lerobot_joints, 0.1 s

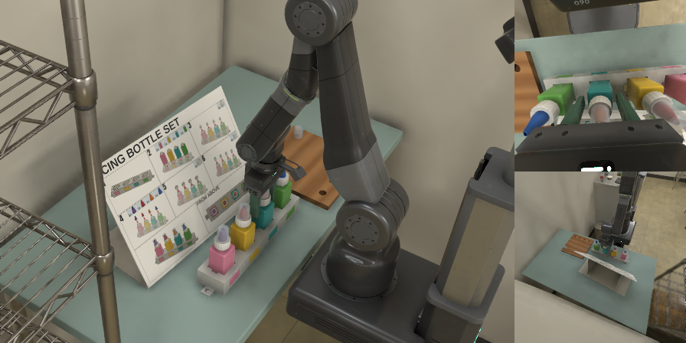R joints -2 29 126 0 25 3, 337 -57 96, 0 0 -100, 2 100 0, 58. Torso joints 487. Base. Camera -210 1024 1242, 35 -67 -65, -86 -51 6
{"j1.pos": -1.8, "j2.pos": 29.3, "j3.pos": 125.5, "j4.pos": -0.2, "j5.pos": 25.1, "j6.pos": 2.9, "grip.pos": 52, "t1.pos": 487.1, "forward.pos": 0.0, "left.pos": 0.0, "turn_left.pos": 0.0}

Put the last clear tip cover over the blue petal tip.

{"j1.pos": -1.9, "j2.pos": 28.7, "j3.pos": 125.5, "j4.pos": -0.2, "j5.pos": 25.8, "j6.pos": 2.9, "grip.pos": 52, "t1.pos": 487.2, "forward.pos": -0.2, "left.pos": 0.1, "turn_left.pos": 0.0}
